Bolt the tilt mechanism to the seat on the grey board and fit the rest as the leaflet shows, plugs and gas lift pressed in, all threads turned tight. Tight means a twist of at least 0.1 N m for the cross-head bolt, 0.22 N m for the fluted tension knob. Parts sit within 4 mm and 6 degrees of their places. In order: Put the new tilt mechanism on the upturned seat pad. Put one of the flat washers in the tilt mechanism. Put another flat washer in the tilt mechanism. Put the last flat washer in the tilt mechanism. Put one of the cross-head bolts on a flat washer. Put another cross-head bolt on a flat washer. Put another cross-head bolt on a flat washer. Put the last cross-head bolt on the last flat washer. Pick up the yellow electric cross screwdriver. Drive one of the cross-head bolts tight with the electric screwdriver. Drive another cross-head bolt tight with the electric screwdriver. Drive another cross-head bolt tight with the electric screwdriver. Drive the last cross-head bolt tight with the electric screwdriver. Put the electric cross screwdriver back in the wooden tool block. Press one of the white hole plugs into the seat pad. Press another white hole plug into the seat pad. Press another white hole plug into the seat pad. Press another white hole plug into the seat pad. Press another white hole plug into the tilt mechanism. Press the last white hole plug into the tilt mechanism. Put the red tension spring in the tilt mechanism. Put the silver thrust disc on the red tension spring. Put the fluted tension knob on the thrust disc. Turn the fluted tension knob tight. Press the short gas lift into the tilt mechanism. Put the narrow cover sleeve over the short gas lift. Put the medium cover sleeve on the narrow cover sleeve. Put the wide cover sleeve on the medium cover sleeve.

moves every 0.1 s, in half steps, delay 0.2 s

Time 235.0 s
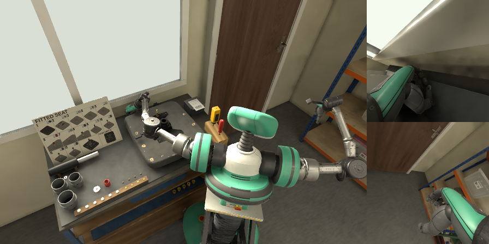C544 R701722491514599495534500594062t515509624i521585626m504586625r488586622l472587610e702721402 L413784555494599491597503475005t517468606i518439608m506456575r490460566l479461560e460724470

Lt500501499i500501499l500500499
L498502499t501499498i501502498m500500498r500499498l500500498
Lt501498498i501503498m500500497r500500497l501500497
Lt501496499i501504499m500500497r500500497
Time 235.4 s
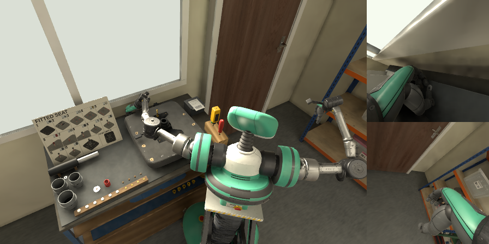C544 R701722491514599495534500594062t515509624i521585626m504586625r488586622l472587610e702721402 L413785555494599491597503475005t517468606i518441607m506456574r490460566l479461559e460725470

L500502500t500497499m500500497r500500497l501500497
Lm500500497r500500497
Li500504498m500500497r500500497l500500498
Lm500500497r500500497l500500498
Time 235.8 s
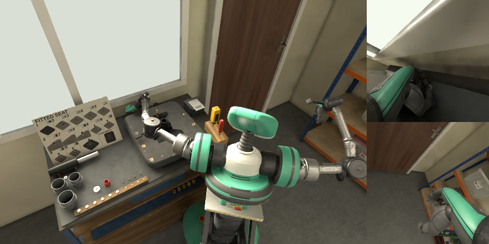C544 R701722491514599495534500594062t515509624i521585626m504586625r488586622l472587610e702721402 L413785555494599492597503475004t518468606i519441608m506456570r490460562l479461556e460725470

hold
Lm500500497r500499498l500499498
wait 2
L501502498t500499499i500503499
L501500498t500499500i500501500m500500501
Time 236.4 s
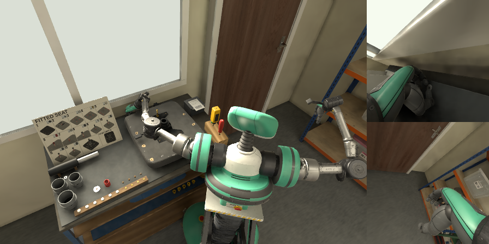C544 R701722491514599495534500594062t515509624i521585626m504586625r488586622l472587610e702721402 L413785555494599492597503475004t517467606i518441608m506456566r490459559l479460553e460725470

L498498499t500501500i500499500r500501500l500500501
Lt500502500i500498500
L500498500t500503500i500497500
L503498504t500503500i499495500m500500503r500500503l500501502
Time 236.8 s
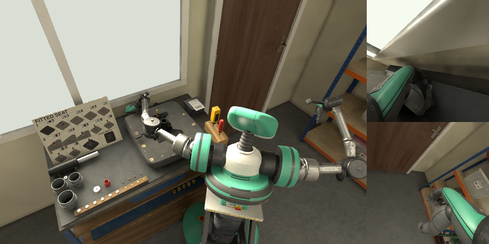C544 R701722491514599495534500594062t515509624i521585626m504586625r488586622l472587610e702721402 L412784555494599491597503475005t517468606i518440608m506456566r491460559l478460554e460725470

L502498505m500500505l501502503
L501500503m500500506r500500503
L500502500r500500502l501501502
L500504500m500500503r500500502l500500502
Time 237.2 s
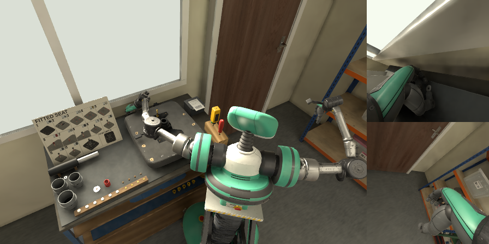C544 R701722491514599495534500594062t515509624i521585626m504586625r488586622l472587610e702721402 L413784556495599491597503475010t517471606i517435608m506457571r491460562l479462556e460725471

L500504500r500500502
L500500500r500500502
Ll500499501
Lr499500502
Lr499499501
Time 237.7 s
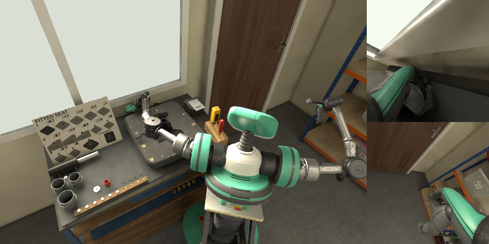C544 R701722491514599495534500594062t515509624i521585626m504586625r488586622l472587610e702721402 L413785556494599492597503475010t517471606i517435608m506457574r490460565l479461559e461725471

Ll500500501
hold
Lt500498500i500502500
Lt500495500i501505500
hold
Li501505500
L501502498i500505500
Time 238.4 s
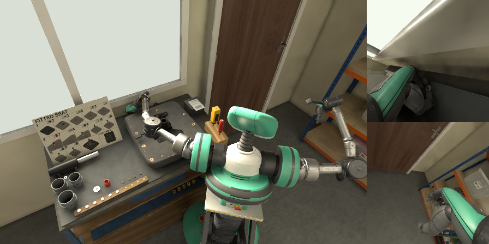C544 R701722491514599495534500594062t515509624i521585626m504586625r488586622l472587610e702721402 L413785556494599491597503475005t517467606i518439608m506457574r490460566l478461560e461725471

Lt500502499i500501499
Lt500499498i500503498m500500498r500500498l501500498
L498502499m500500497r500500497
Lt501496499i501503499m500500497l501500497
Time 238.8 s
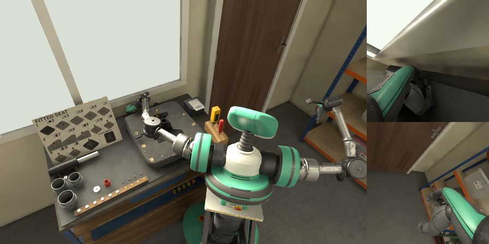C544 R701722491514599495534500594062t515509624i521585626m504586625r488586622l472587610e702721402 L413785556494599492597503475005t517468606i518440607m506457574r490460565l479461559e460725471

Lm500500497r500500497
L500502500m500500497r500500497l501500498
Li500504499m500500497l500500498
Lm500500497r500500497l500500498
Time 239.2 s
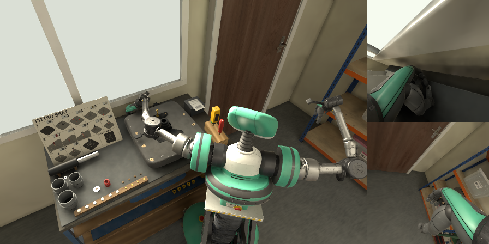C544 R701722491514599495534500594062t515509624i521585626m504586625r488586622l472587610e702721402 L413785556494599492597503475004t518467606i519440608m506456569r490460562l479461556e460725471

hold
Lt500498499m500500497r500499498l500499498
hold
hold
L498488499m500499499r500499499l500499499
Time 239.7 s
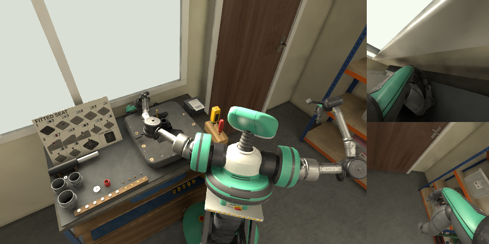C544 R701722491514599495534500594062t515509624i521585626m504586625r488586622l472587610e702721402 L413785556494599492597503475004t518467606i518440608m506456565r490459559l478460553e460725471

L500468500
L503438499
L508416493
L529416472
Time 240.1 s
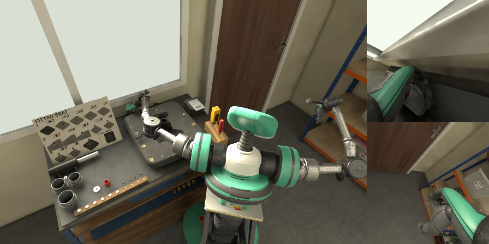C544 R701722491514599495534500594062t515509624i521585626m504586625r488586622l472587610e702721402 L413778556494599492597503475005t518467606i518440608m506456564r490459558l478459552e460723470

L550432454500504500500
L547456455500518500500
L534478466500530500500
L526490478500536500500
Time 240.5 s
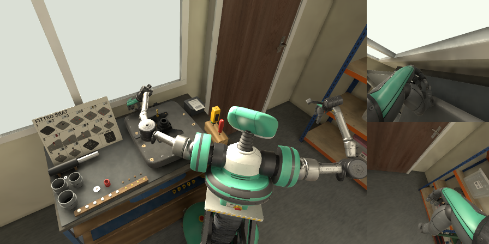C544 R701722491514599495534500594062t515509624i521585626m504586625r488586622l472587610e702721402 L421763548493600493595504470005t518467606i518440608m506456564r490459558l478459552e454722458

L522492480498538499500
L522492480498538499500
L522492480500538500500
L522494480500538500500
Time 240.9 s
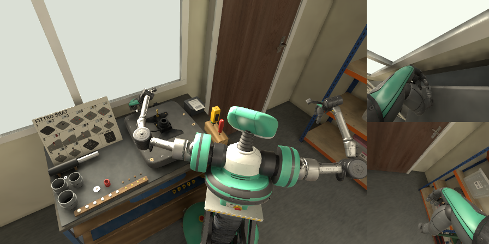C544 R701722491514599495534500594062t515509624i521585626m504586625r488586622l472587610e702721402 L426761544491599494583504445005t518467606i518440608m506456564r490459558l478459552e450725447

L520494479499538497500e495518456
L520496479499538497500e498522458
L522498480500538500500
L522496480500538500500
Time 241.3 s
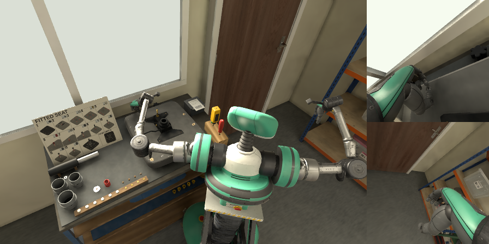C544 R701722491514599495534500594062t515509624i521585626m504586625r488586622l472587610e702721403 L431760539490599497564504423005t518467606i518440608m506456564r490459558l478459552e448729438

L521498478500538500500
L520498479501538498500
L520500479499536497500
L522500480498536499500e504520472
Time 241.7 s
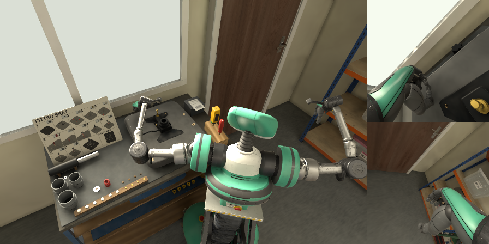C544 R701722491514599495534500594062t515509624i521585626m504586625r488586622l472587610e702721403 L436760535489599500540504408005t518467606i518440608m506456564r490459558l478459552e448732430

L520502479500538500500
L520504479501538498500
L520506479500536500500
L521506482500530500500
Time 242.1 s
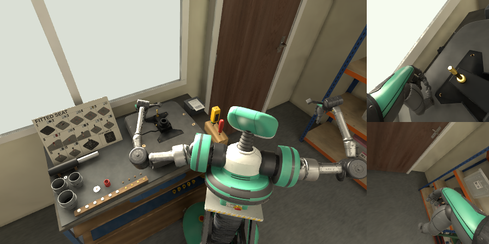C544 R701722491514599495534500594062t515509624i521585626m504586625r488586622l472587610e702721402 L441760530490599503509504401005t518467606i518440608m506456564r490459558l478459552e449735424

L518508485498522499500
L510506490
hold
L501500498501500498500
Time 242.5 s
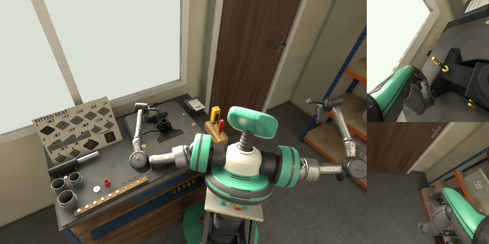C544 R701722491514599495534500594062t515509624i521585626m504586625r488586622l472587610e702721402 L444762528490599504496503400005t518467606i518440608m506456564r490459558l478459552e449736421

hold
L500498500500500500500
L500500500
L498512499
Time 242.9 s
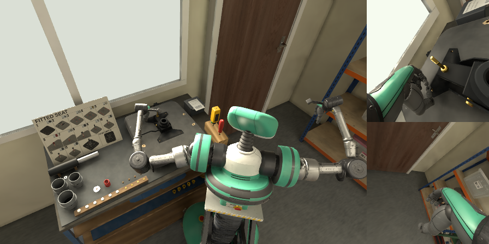C544 R701722491514599495534500594062t515509624i521585626m504586625r488586622l472587610e702721402 L444762528491600504496504400005t518467606i518440608m506456564r490459558l478459552e449737421

L498522499
L498520499
L500516500
hold
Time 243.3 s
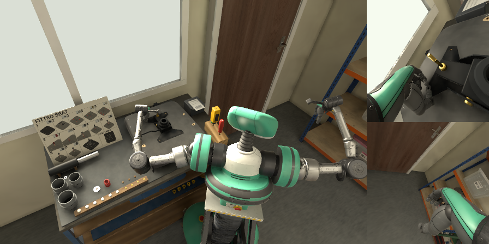C544 R701722491514599495534500594062t515509624i521585626m504586625r488586622l472587610e702721402 L444765528491600504496503400005t518467606i518440608m506456564r490459558l478459552e449737420

hold
hold
Lt500499499i501502498
L500498500t500501500i500501500
Li500499500
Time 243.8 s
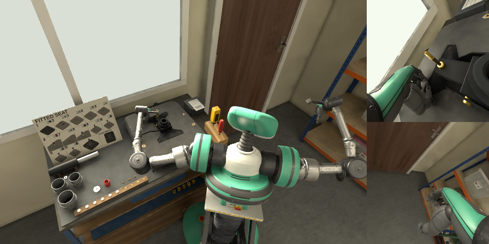C544 R701722491514599495534500594062t515509624i521585626m504586625r488586622l472587610e702721402 L444766528491600504496503400005t518467606i518440608m506456564r490459558l478459552e449737419

Lt500502500i499498500
Lt500503500i499495500m500500501r500500501l500500501
Lm500501505r500500503l501502503
Lt500501500m500501507r500500504
